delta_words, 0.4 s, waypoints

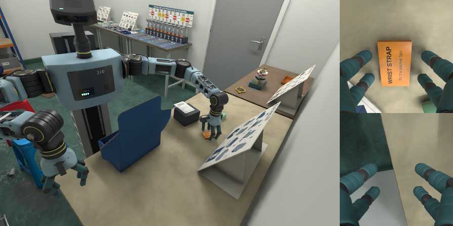R -276 514 312, 6 99 -8, 79 0 62, 49, tips 19 -33 131, 19 32 131, -19 33 131, -19 -32 131. L 270 640 730, 0 100 0, -32 -1 95, 64, tips 19 40 131, 19 -40 131, -19 -40 131, -19 40 131. Base. Camera 1460, 4 58 81, 100 -7 0

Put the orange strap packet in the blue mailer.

R tipaway 0t500500500i500500500m500500500r500500500 L down 4 tipaway 0 close 6t500496500i500505500m500505500r500495500 B500500500
